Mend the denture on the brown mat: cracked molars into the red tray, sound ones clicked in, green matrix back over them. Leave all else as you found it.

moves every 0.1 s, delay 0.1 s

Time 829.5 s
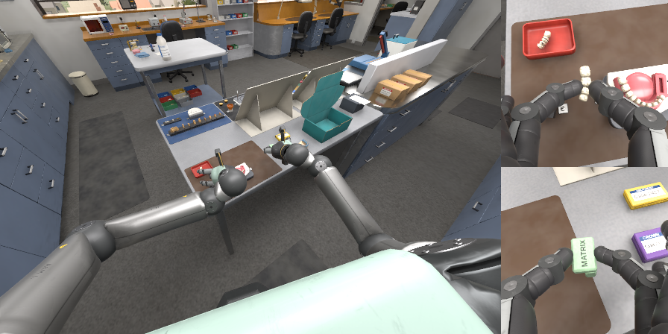C548 R525631397480558579596497527018t500480645i523578645m500516646r477578645e587625284 L470628362469564570593505537004t500513645i523420644m500491646r477420644e405602283

L543505527
L535513521t500487494m500520490
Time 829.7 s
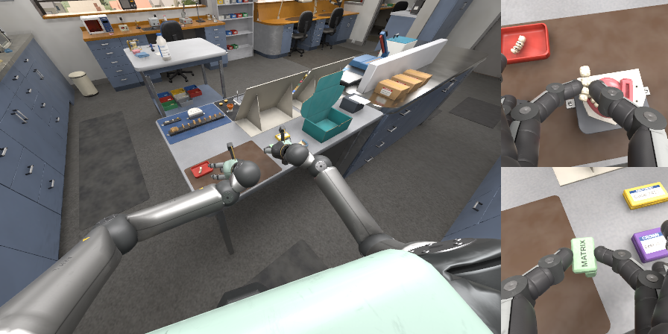C548 R525631397480558579596497527018t500480645i523578645m500516646r477578645e587625283 L479628369469565570593505536004t500513645i523422645m500491646r477422645e416603287

L526517515t500485493m500523488
L514517508t500482492m500526486
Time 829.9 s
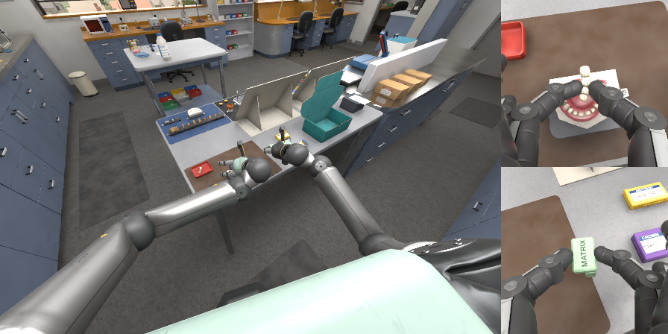C548 R525631397480558579596497527018t500480645i523578645m500516646r477578645e587625283 L487631373469565570593505536003t500512644i523422645m500491646r477422645e425603290

L506514503t500482491m500526485
L500508500m500525486
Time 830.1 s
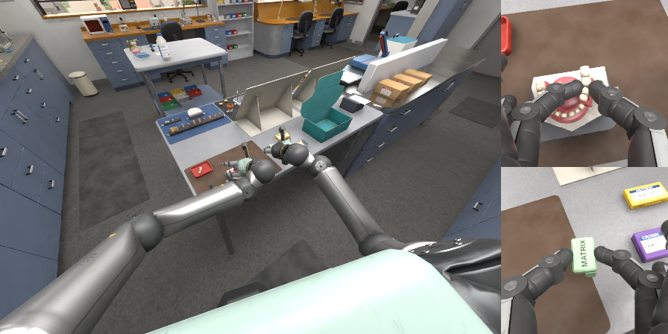C548 R524631397480558579596497527018t500480645i523578645m500516646r477578645e587625283 L489634375469565570593505536003t500512644i523422645m500492646r477422645e429604290

Lt500488495i500501501m500518492r500501501
Lt500491496m500514494
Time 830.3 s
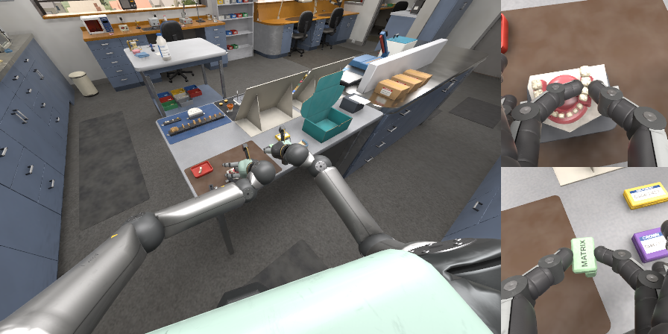C548 R524631397480557579596497527018t500480645i523578645m500516646r477578645e587625283 L489635375469564570593505536003t500512644i523422645m500492646r477422645e430604289

Li500501500r500501500
Lm500515493
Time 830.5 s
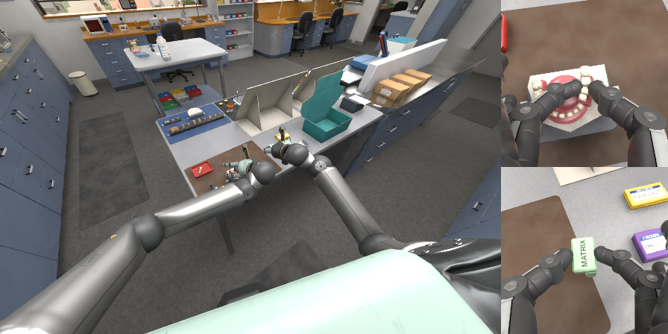C548 R525631397480557579596497527018t500480645i523578645m500516646r477578645e587625283 L489635375470564570593505536004t500512644i523422646m500491646r477422646e430604289

L500503499501502499500
L500505499501503499500
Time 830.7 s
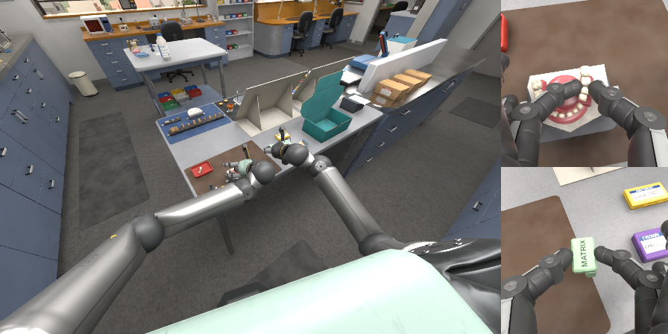C548 R525631397480557579596497527018t500480645i523578645m500516646r477578645e587625283 L490635375470564570593505536004t500512644i523423645m500491646r477423645e430604289

L500506499
L500505499500501500500
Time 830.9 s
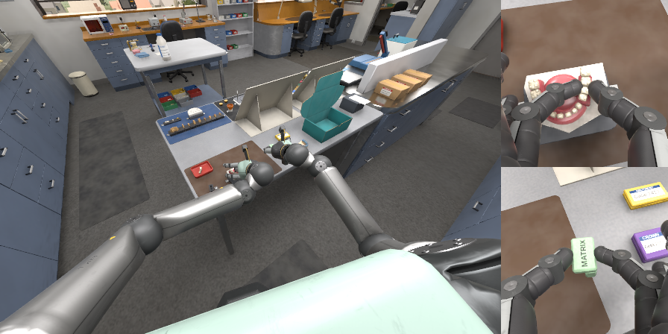C548 R525631397480557579596497527018t500480645i523578645m500516646r477578645e587625283 L490637375472564572594504533004t500512644i523423645m500491646r477423645e429605289

L500504498
L499504498
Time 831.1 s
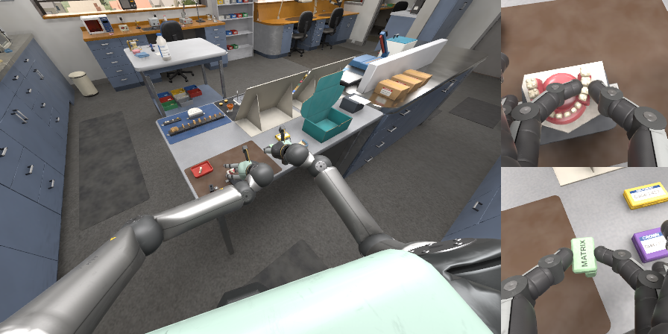C548 R525631397480557579596497527018t500480645i523578645m500516646r477578645e587625283 L490638375472564572594504533004t500512644i523423645m500491646r477423645e429606288

L499504499
L499504499t500489496i500499500m500517492r500499500
